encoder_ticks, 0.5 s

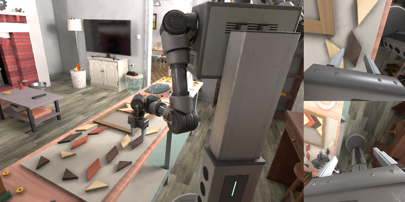R joints 128 6 -85 127 -71 35 -141, 315 -26 550, 0 0 -100, 0 -100 0, 110. L joints -25 -8 24 119 56 -95 -120, 158 398 54, 0 0 -100, -63 -77 0, 60. Torso joints 902. Base. Camera -699 415 621, 92 -9 -38, -9 -100 4
3509,2114,1085,3493,1238,2447,444,110,1758,1961,2323,3403,2681,971,685,60,902,0,0,2048

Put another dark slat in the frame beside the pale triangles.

3510,2114,1085,3492,1237,2449,443,110,1756,1972,2312,3403,2703,966,679,60,901,0,0,2048
